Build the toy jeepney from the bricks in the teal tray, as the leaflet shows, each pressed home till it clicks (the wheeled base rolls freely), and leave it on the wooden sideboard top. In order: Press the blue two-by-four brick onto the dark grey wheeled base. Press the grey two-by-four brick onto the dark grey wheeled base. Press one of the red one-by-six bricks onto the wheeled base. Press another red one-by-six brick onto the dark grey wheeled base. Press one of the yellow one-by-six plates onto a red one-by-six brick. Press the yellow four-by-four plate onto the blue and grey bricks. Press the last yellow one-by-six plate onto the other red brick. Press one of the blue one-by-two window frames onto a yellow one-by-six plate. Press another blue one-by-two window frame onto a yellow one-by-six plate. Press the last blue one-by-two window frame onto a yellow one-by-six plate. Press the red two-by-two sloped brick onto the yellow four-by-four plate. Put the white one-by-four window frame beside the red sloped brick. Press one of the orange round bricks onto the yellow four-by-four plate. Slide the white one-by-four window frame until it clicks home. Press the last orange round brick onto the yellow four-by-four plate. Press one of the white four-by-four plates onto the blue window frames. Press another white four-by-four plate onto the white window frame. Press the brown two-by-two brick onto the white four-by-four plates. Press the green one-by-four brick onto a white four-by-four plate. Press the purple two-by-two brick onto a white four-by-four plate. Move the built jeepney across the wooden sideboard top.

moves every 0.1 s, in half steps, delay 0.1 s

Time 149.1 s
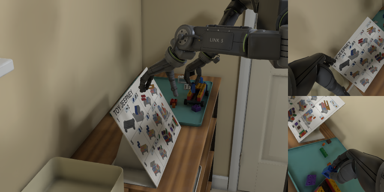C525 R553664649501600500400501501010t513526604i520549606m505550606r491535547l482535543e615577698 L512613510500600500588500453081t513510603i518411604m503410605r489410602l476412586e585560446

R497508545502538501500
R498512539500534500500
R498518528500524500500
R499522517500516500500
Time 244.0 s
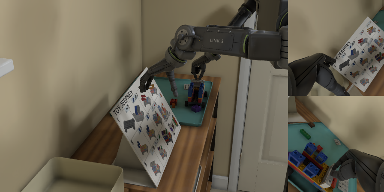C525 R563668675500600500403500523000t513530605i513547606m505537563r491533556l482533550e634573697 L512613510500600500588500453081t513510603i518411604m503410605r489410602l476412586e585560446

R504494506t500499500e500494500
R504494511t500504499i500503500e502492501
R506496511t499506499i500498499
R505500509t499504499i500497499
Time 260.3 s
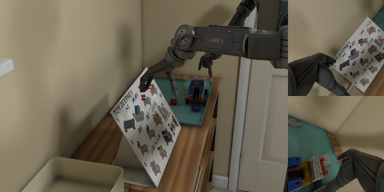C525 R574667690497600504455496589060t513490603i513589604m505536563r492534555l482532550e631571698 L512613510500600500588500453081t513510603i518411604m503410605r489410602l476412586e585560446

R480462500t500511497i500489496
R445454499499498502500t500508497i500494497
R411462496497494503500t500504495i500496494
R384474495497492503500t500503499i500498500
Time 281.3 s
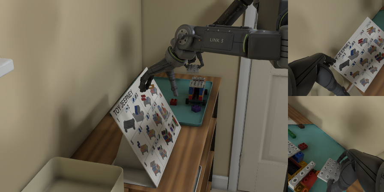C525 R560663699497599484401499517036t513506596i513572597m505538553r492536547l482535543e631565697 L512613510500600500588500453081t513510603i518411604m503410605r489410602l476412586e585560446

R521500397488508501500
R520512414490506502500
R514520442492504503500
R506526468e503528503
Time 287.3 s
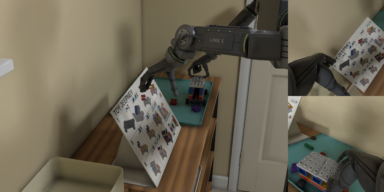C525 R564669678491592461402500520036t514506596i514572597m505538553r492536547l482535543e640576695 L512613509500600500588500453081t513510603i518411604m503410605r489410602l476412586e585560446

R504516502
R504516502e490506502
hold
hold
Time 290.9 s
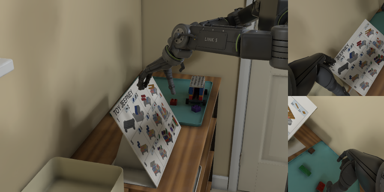C525 R532648649500600500404500527040t513503597i513575598m505537562r492534555l482533550e612602691 L510613516500600500586500449081t513510603i518411604m503410605r489410602l476412586e582560448

R505500504 B488489443
B486488435
B485487429
B484486425
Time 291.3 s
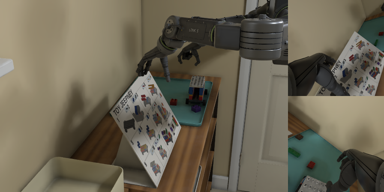C525 R554648671500600500410500543040t513503597i513575598m505537562r492534555l482533550e637602698 L509613544500600500575500434081t513510603i518411604m503410605r489410602l476412586e569560463

B484486423
B484486422
B484486423
B485486427
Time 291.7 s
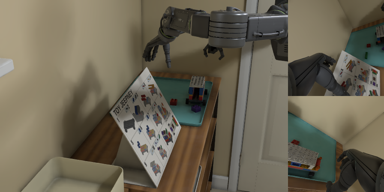C525 R587648692500600500422500563040t513503597i513575598m505537562r492534555l482533550e674602699 L515613579500600500558500419081t513510603i518411604m503410605r489410602l476412586e554560486

B486487433
B487489441
B489491450
B492492460
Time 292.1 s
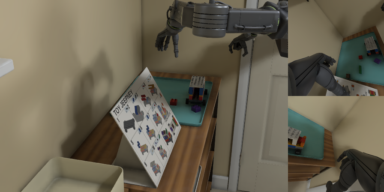C525 R619648704500600500436500577040t513503597i513575598m505537562r492534555l482533550e707602694 L526612607500600500542500409081t513510603i518411604m503410605r489410602l476412586e546560509

B495494471
B497497483
hold
hold
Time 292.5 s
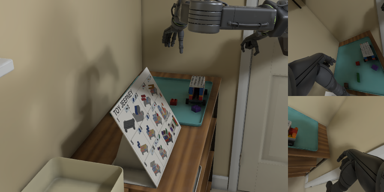C525 R631648707500600500442500581040t513503597i513575598m505537562r492534555l482533550e721602689 L531612617500600500535500406081t513510603i518411604m503410605r489410602l476412586e544560520

hold
hold
hold
hold
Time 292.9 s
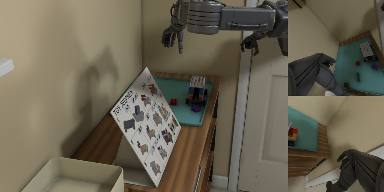C525 R630648707500600500442500581040t513503597i513575598m505537562r492534555l482533550e721602689 L531613617500600500535500406081t513510603i518411604m503410605r489410602l476412586e544560520

hold
hold
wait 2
Li501500500r500513501l500504502
Li502500500m501500500r500537494l502524506
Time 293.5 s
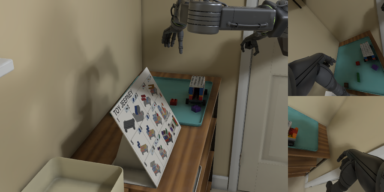C525 R630648707500600500442500581040t513503597i513575598m505537562r492534555l482533550e721602689 L531613617500600500535500406081t513510603i518411604m503410605r489410602l476412586e544560520

Lm502500500r502552471l505549493
Lr502540456l506549469
Ll504527462
Lr501503484l501506472
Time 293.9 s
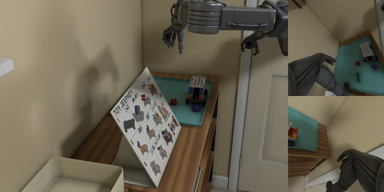C525 R630648707500600500442500581040t513503597i513575598m505537562r492534555l482533550e721602689 L531613617500600500535500406081t513510603i520411604m505410605r491466567l482467569e544560520

Ll500500491
Lt500499500i500504501m500502500r500500496l500500496
L496512505499494502500t500493501i500510501m500507500
L488532512498486504500t500488501i500514501m500512500
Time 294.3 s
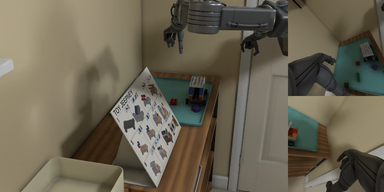C525 R630648707500600500442500581040t513503597i513575598m505537562r492534555l482533550e721602689 L531613617500600500535500406081t513510603i520414605m505412605r492467557l482468551e544560520

L475558521497474505500t500485501i500512500m500512500
L466580531497464507500t500487500i500511500m500512500
L458596533497458507500t500489500i500505500m500512500
L455602536496456509500i500504500m500505500
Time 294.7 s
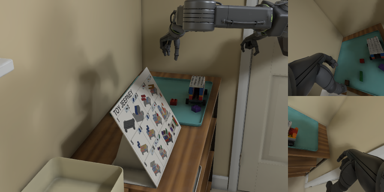C525 R630648707500600500442500581040t513503597i513575598m505537562r492534555l482533550e721602689 L526624621497600497550499413052t513493605i520430606m505427605r492467556l482468550e541561527

L452604533496454509500t500496500i500503500m500505500e475530592
L450604527496454509500t500495500m500501500l500500499e480532595
L447604519494454508500t499500500i500501500
L443604513493454510500t500496500i500503500m500503500
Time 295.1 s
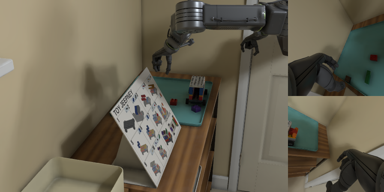C525 R630648707500600500442500581040t513503597i513575598m505537562r492534555l482533550e721602689 L517643627495600493572499431041t513487605i520433606m505433605r492467556l482467550e537565542

L438602506494452508500t500501500i500501500m500501500l501500500
L435600498492452507500
L434600491492454507500
L437600488492454507500e518568581
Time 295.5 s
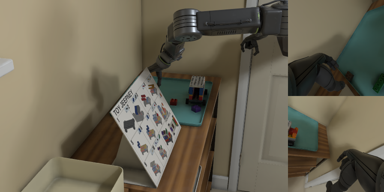C525 R630648707500600500442500581040t513503597i513575598m505537562r492534555l482533550e721602689 L505661628494599486589499454040t513487605i520434606m505434605r492467556l482467550e536575557

L444600487493458506500e525570580
L452596489494466504500
L468580492497478503500
L483562494
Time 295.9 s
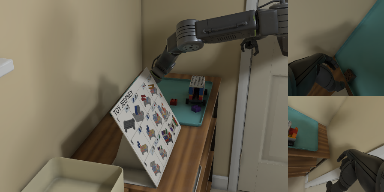C525 R630648707500600500442500581040t513503597i513575598m505537562r492534555l482533550e721602689 L496679626496598480597499476041t513487605i520434606m505434605r492467556l482467550e540587571

L494538495
hold
hold
hold
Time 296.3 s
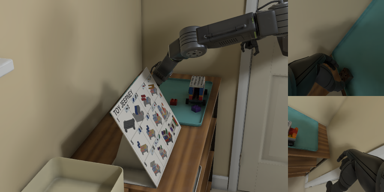C525 R631648707500600500442500581040t513503597i513575598m505537562r492534555l482533550e721602689 L494685626496598480598500479041t513487605i520434606m505434605r492467556l482467550e543594575

hold
hold
hold
L502498496
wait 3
L503512499499500502500
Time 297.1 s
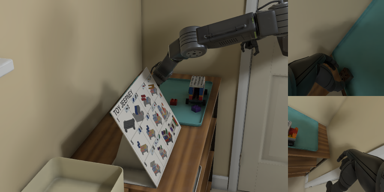C525 R631648707500600500442500581040t513503597i513575598m505537562r492534555l482533550e721602689 L494685626496598480598500479041t513487605i520434606m505434605r492467556l482467550e543594575

L504524502
L504530500
L503526499
L502518496500500500500
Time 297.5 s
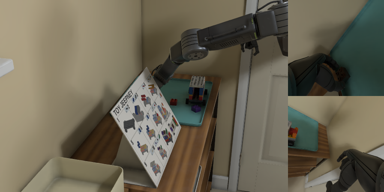C525 R631648707500600500442500581040t513503597i513575598m505537562r492534555l482533550e721602689 L494690626495598479598500479041t513487605i520434606m505434605r492467556l482467550e545597577

L501508498
hold
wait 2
Lt500495500i500505500m500505500
hold
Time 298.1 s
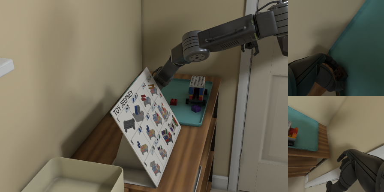C525 R631648707500600500442500581040t513503597i513575598m505537562r492534555l482533550e721602689 L494691626495598479598500479041t513487605i520434606m505434605r492467556l482467550e546599578

Lt500495500i500506500m500505500
Lt500496500i500506500m500505500
Lt500496500i500506500m500505500
Lt500501500i500501500m500505500
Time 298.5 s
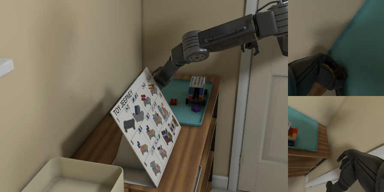C525 R631648707500600500442500581040t513503597i513575598m505537562r492534555l482533550e721602689 L494691626495598479598500479030t513482605i520440606m505440605r492467556l482467550e546599578

Lt500496499i500502499m500501499
Lt501490498i500504499m500502499r500499498l500499499
Lt501486497i500505498m500503498r500500497l500500498
Lt501488498
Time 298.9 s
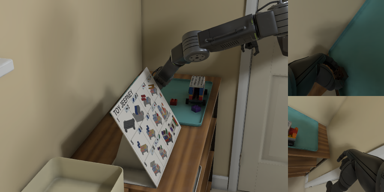C525 R631648707500600500442500581040t513503597i513575598m505537562r492534555l482533550e721602689 L494691626495598479598500479028t513483604i520442605m505441605r492467555l482467549e546599578

L501488498i499507499m500505499r500500498l501500498
L501468498i499507499r500500498l501500498
L503438499r500500498e475452482
L503408497m500505498r500500498l500500498e468430470
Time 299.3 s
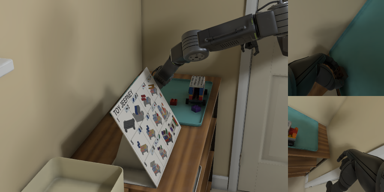C525 R631648707500600500442500581040t513503597i513575598m505537562r492534555l482533550e721602689 L494689626495598479598500479027t513481604i520442606m506441605r492467552l483467547e545598577

L508386502e467420467
L515374507r500500498l500500498e471420467
L533380520e480430476
L555392534e489440495
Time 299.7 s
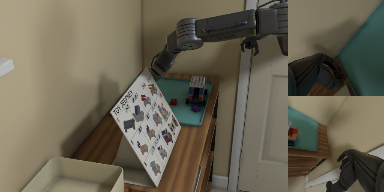C525 R631648707500600500442500581040t513503597i513575598m505537562r492534555l482533550e721602689 L495671627495598480598501479027t513482605i520442606m506441605r492467550l482467545e539585571

L578418550r500499499l500499499e499454517
L595444562
L605470568
L610486573e523486579
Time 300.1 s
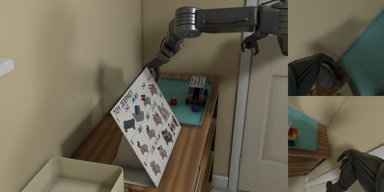C525 R631648707500600500442500581040t513503597i513575598m505537562r492534555l482533550e721602689 L507656634495598480598501479027t513482605i520442606m506441605r492466549l482466543e538575571

L611496574t502488498r500499499l500499499e532480597
L611498574e543464606
L610498571498498499500e552468608
L610498571e561474606
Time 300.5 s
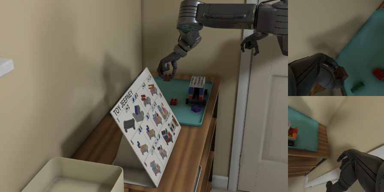C525 R630648707500600500442500581040t513503597i513575598m505537562r492534555l482533550e721602689 L527654648495598480598501479027t513482605i520442606m506441605r492465548l482465543e543572586

L610502571r499499499e563494593
L610504571e568508587
L604514566
L594524559
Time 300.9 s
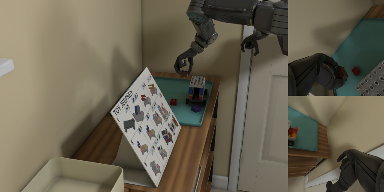C525 R631648707500600500442500581040t513503597i513575598m505537562r492534555l482533550e721602689 L547655660495598479598500480027t513482605i520442606m506441605r491464547l482465542e555570604

L572534544
L544540525e535552525
L518534508e516544508
L504520500503500499500
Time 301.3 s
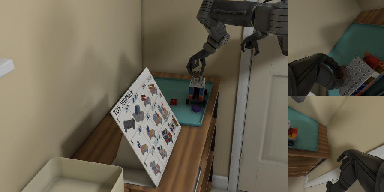C525 R631648707500600500442500581040t513503597i513575598m505537562r492534555l482533550e721602689 L561660670495598478598500480027t513482605i520442606m506441605r491464547l482465542e565577613

hold
hold
hold
L503502497503498499500
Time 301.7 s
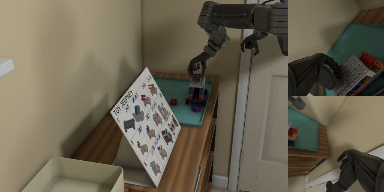C525 R631648707500600500442500581040t513503597i513575598m505537562r492534555l482533550e721602689 L561663670496598479598500480027t513482605i520442606m506441605r491464547l482465542e565580612

L504504495
L503506495503498499500
L500506496
L500506496
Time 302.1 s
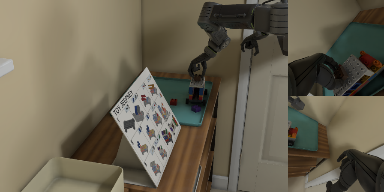C525 R631648707500600500442500581040t513503597i513575598m505537562r492534555l482533550e721602689 L562664670497598480598500481027t513482605i520442606m506441605r491464547l482465542e565580612

L502506496
L502504496
L501504498
hold
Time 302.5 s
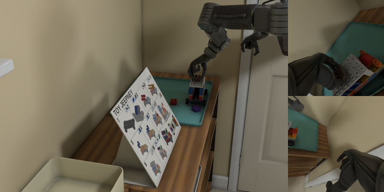C525 R631648707500600500442500581040t513503597i513575598m505537562r492534555l482533550e721602689 L562665670497598480598500481027t513482605i520442606m506441605r491464547l482465542e565581612

hold
hold
hold
hold
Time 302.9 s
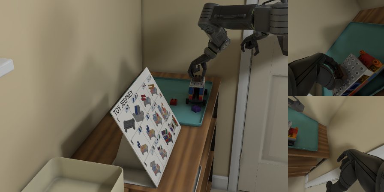C525 R631648707500600500442500581040t513503597i513575598m505537562r492534555l482533550e721602689 L562665670497598481598500481027t513481605i520442606m506441605r491464547l482465542e565581612

L500502496t501480494i499510497m499508498r500500501l500500501
L500504496t503470489i498516495m499513496
L500506496t503468487i498517495m499515495e501514498
L500508496t504467487i498518494m499516494r500499499e501518498
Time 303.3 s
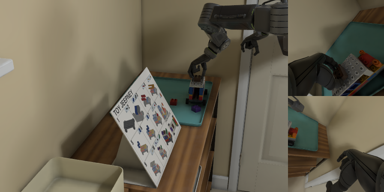C525 R631648707500600500442500581040t513503597i513575598m505537562r492534555l482533550e721602689 L562665670497598481598500481026t513480604i520442605m505442605r491464548l481465543e565582612

L500512496t504468487
L500514496
L499516497
L499514497
